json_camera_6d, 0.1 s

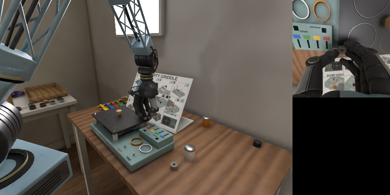R 4 83 844, 1 93 36, -63 -27 73, 16, tips 0 -18 174, 30 15 177, 0 21 178, -30 5 173. Base. Camera 484, -3 -94 -34
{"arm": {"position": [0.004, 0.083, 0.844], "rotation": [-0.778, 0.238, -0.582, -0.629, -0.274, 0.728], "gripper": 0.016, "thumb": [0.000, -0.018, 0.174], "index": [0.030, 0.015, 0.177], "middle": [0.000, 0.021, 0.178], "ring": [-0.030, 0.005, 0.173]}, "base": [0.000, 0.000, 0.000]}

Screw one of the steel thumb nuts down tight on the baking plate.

{"arm": {"position": [0.004, 0.084, 0.840], "rotation": [-0.968, 0.118, -0.222, -0.250, -0.340, 0.907], "gripper": 0.001, "thumb": [0.000, 0.002, 0.165], "index": [0.030, 0.005, 0.173], "middle": [0.000, 0.004, 0.172], "ring": [-0.030, 0.006, 0.173]}, "base": [0.000, 0.000, 0.000]}
